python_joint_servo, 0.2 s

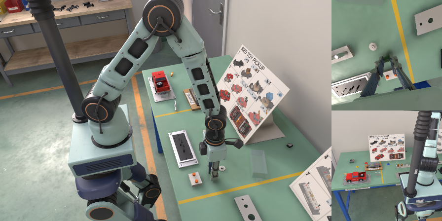R joints 19 35 -2 128 2 17 -19, 373 -133 32, -1 -1 -100, -6 -100 1, 21. Torso joints 384. Base. Camera 148 -687 835, 10 77 -63, 98 -20 -9
arm.servo_j([0.336, 0.603, -0.033, 2.237, 0.041, 0.305, -0.337])
arm.gripper.move(0.021)
torso.move(0.384)
base.move(0.000, 0.000, 0.000)

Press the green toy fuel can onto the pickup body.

arm.gripper.move(0.000)
